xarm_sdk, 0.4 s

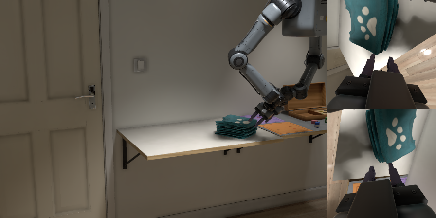R 247 -80 113, 63 0 -78, 78 1 63, 41. L 247 67 113, 63 0 -78, -78 0 -63, 38. Base. Camera -781 2321 726, 58 -78 -21, -80 -60 -1
right.set_servo_cartesian([246.8, -80.1, 113.5, 141.0, 0.2, 90.3])
right.set_gripper_position(366)
left.set_servo_cartesian([247.4, 67.0, 113.3, -140.9, -0.1, -89.8])
left.set_gripper_position(345)
base.move(0.0, 0.0, 0.0)

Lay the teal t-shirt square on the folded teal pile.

right.set_servo_cartesian([230.2, -85.1, 145.0, 147.8, -0.2, 90.4])
right.set_gripper_position(493)
left.set_servo_cartesian([229.5, 72.0, 145.0, -148.1, 0.0, -89.7])
left.set_gripper_position(497)
base.move(0.3, 0.1, 0.0)
